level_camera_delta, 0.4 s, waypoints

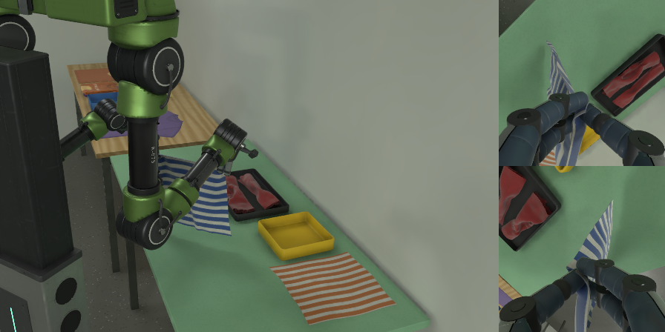R -53 712 1485, -15 90 42, -23 38 -89, 0, tips 0 -5 146, 12 3 148, -12 3 147. L -286 712 1585, 36 90 26, 33 -38 86, 0, tips 0 5 146, 12 -3 147, -12 -5 147. Base. Camera 1014, 1 43 90, 100 -3 0

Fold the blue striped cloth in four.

R501500499499500500500t500517490i500485492m500486493 L499500499499500501500t500482490i500514493m500515493 B500500500
